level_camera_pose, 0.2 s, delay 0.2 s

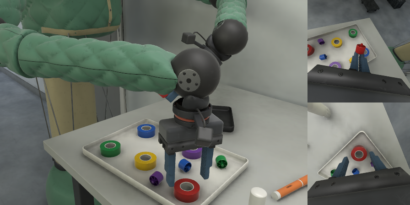R 69 343 466, 0 100 0, -95 0 -32, 64. L 45 259 691, -70 71 -11, -15 0 99, 5. Camera 392, 0 37 93, 100 0 0
R517586367500600500405500468064 L511565423430571489485500599005

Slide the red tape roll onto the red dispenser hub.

R517593366500600500405500468064 L511565423430571489485500599000
